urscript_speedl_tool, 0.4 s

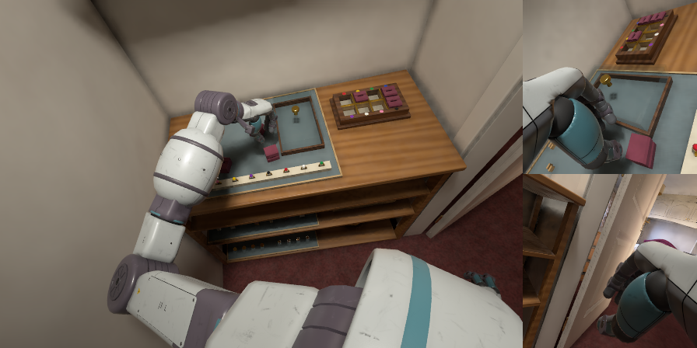R 462 980 150, 18 82 54, 57 -53 62, 30, tips 21 33 154, 30 83 155, 6 83 154. L -109 679 594, 3 100 2, -58 4 -81, 29, tips 21 -34 153, 30 -83 155, 6 -83 155. Base. Camera 1604, -15 83 53, 98 18 0

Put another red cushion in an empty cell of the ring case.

speedl(in_tool([0.000, 0.000, 0.000, 0.00, 0.00, 0.00]), a=5) # right
rq_move(191) # right
set_thumb([0.000, 0.000, 0.000]) # right
set_index([0.000, 0.000, 0.000]) # right
set_middle([0.000, 0.000, 0.000]) # right
speedl(in_tool([0.009, 0.006, 0.024, 0.01, -0.03, -0.67]), a=5) # left
rq_move(121) # left
set_thumb([0.000, 0.035, 0.000]) # left
set_index([0.000, -0.036, 0.000]) # left
set_middle([0.000, -0.036, 0.000]) # left
set_base([0.000, 0.000, 0.000])
